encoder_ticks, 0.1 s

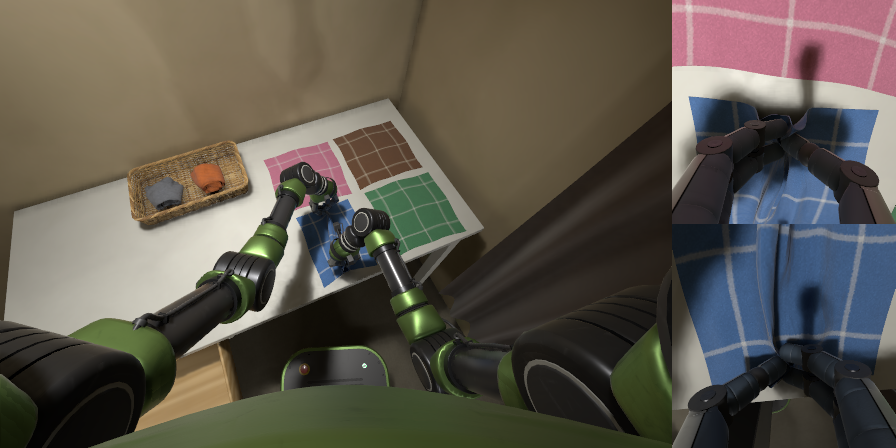R joints -17 0 89 39 -90 86, 430 -47 835, 4 -1 -100, 34 -94 2, 0, tips 0 -7 142, 12 5 145, -12 5 145. L joints -16 27 52 38 -58 110, 627 9 839, 3 0 -100, 34 -94 1, 0, tips 0 6 143, 12 -6 145, -12 -6 145. Torso joints 737. Base. Head -3 62. Camera 98 -4 1724, 47 -2 -88, -5 -100 0
1856,2049,3060,2487,1028,3026,0,0,-7,142,12,5,145,-12,5,145,1868,2356,2643,2476,1390,3302,0,0,6,143,12,-6,145,-12,-6,145,737,0,0,2048,2014,2753

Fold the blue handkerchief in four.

1864,2036,3110,2484,1008,3032,0,0,2,138,12,-2,142,-12,-3,142,1864,2332,2715,2459,1369,3328,0,0,-3,138,12,2,141,-12,2,141,737,0,0,2048,2013,2753
